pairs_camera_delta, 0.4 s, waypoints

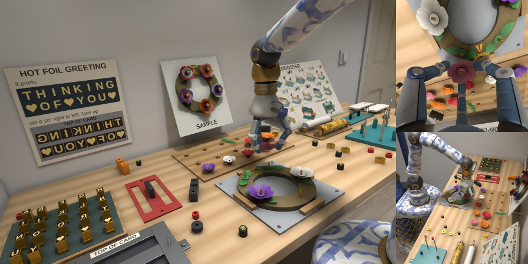R 195 37 642, 10 94 33, -93 -3 37, 51, tips 0 -34 147, 29 17 146, -29 16 146. Base. Camera 344, -9 -94 -32

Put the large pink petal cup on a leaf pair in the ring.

position x=+5 y=+25 z=-21 rotation rx=+0.0 ry=-0.7 rz=-0.2 grip=-15 thumb thumb_x=+0 thumb_y=+2 thumb_z=-1 index index_x=-2 index_y=-1 index_z=+0 middle middle_x=+3 middle_y=-1 middle_z=+0
